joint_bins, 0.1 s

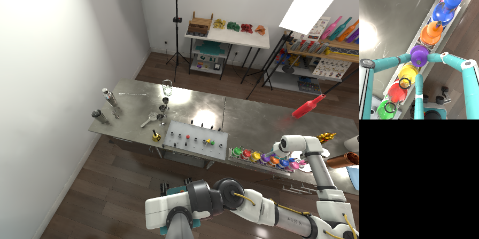R joints 90 126 -92 110 -105 83 11, 181 -679 220, 3 -26 -97, -90 41 -14, 36, tips 0 -22 202, 19 12 202, -25 14 200. Torso joints 540. Base. Camera 35 -25 1148, 49 -8 -87, -17 -98 -1

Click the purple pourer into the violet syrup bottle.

128 128 125 128 127 125 129 31 128 128 128 128 128 128 128 128 128 128 128 128 128
